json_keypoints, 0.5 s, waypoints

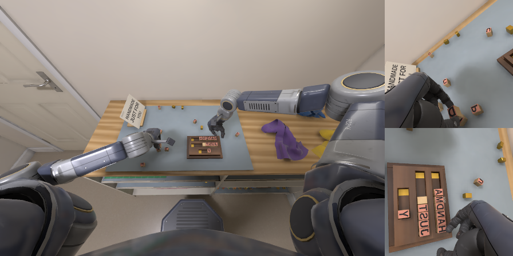R 469 -139 88, -29 -36 -88, 58 67 -47, 17, tips 15 25 124, 15 69 125, 7 43 74, -10 40 66, -22 39 60. L 411 166 99, 0 0 -100, -100 -5 0, 7, tips 15 -30 124, 16 -60 125, 7 -44 64, -10 -41 57, -21 -41 52. Base. Head 0 54. Camera 106 1 663, 58 0 -82, 0 -100 0
{"right": {"points": [504.2, -95.4, 193.7, 458.5, -151.2, 96.1, 479.7, -126.6, 79.0], "thumb": [14.8, 24.6, 124.4], "index": [15.0, 69.2, 125.3], "middle": [6.6, 43.4, 74.0], "ring": [-10.2, 40.1, 65.6], "little": [-21.7, 38.7, 59.7]}, "left": {"points": [410.5, 166.2, 218.7, 397.5, 165.7, 98.7, 424.1, 166.9, 98.7], "thumb": [14.9, -30.3, 124.3], "index": [15.5, -60.3, 125.2], "middle": [6.8, -43.5, 64.3], "ring": [-9.7, -41.0, 57.1], "little": [-21.4, -40.6, 52.0]}, "base": [0.0, 0.0, 0.000], "head": [-0.001, 0.951]}

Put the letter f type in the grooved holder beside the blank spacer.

{"right": {"points": [477.7, -148.1, 193.8, 493.5, -216.6, 94.8, 492.6, -183.4, 78.6], "thumb": [14.7, 24.7, 124.4], "index": [14.8, 69.4, 125.2], "middle": [6.5, 43.8, 74.3], "ring": [-10.3, 40.3, 65.3], "little": [-21.5, 39.1, 59.1]}, "left": {"points": [458.0, 18.8, 216.7, 448.9, 17.8, 96.6, 468.9, 19.5, 96.8], "thumb": [15.9, -41.9, 121.2], "index": [17.3, -49.4, 122.0], "middle": [6.9, -44.8, 62.2], "ring": [-10.0, -43.5, 55.3], "little": [-21.1, -40.7, 51.7]}, "base": [0.1, 0.2, 0.000], "head": [-0.002, 0.950]}
